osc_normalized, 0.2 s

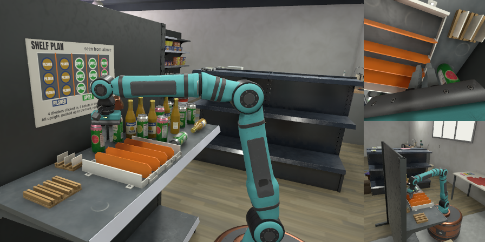R 729 213 103, 5 -12 -99, 90 44 -1, 13. Base. Camera 98 1011 460, 34 -90 -26, -93 -36 4

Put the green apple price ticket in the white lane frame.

[0.173, 0.205, -0.020, -0.047, -0.013, -0.408, 0.76, 0.000, 0.000, 0.000]
